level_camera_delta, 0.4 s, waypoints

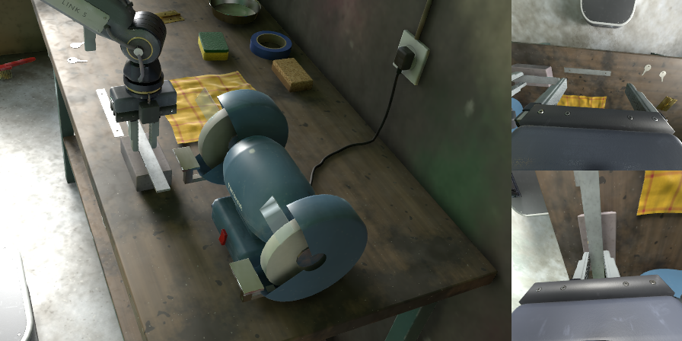R -122 719 871, 0 100 -1, 91 0 41, 24. L -270 604 1067, 0 100 0, -40 0 91, 110. Camera 1695, 9 66 75, 99 -13 0

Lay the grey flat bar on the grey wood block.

R500499513500500500476 L500500499
